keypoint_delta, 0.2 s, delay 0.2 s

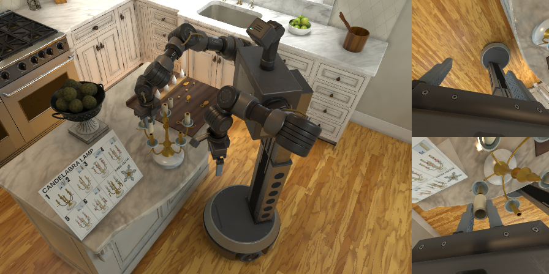R -215 990 1012, 0 100 0, 68 0 73, 26. L 65 900 736, 0 100 0, -21 0 98, 110. Base. Camera 1341, 3 73 69, 100 -4 0

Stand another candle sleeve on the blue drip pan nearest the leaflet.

R501525500503501505495501496 L500500500 B500500500
